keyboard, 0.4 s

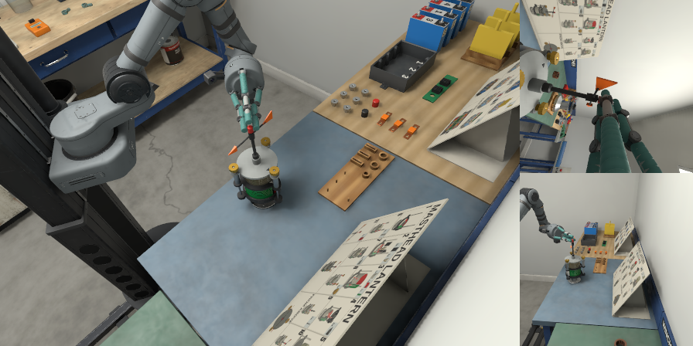R -88 538 567, 10 1 -99, 86 -51 8, 15. Base. Camera 1667, -9 78 61, 99 12 0

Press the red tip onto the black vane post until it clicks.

> f2 z12
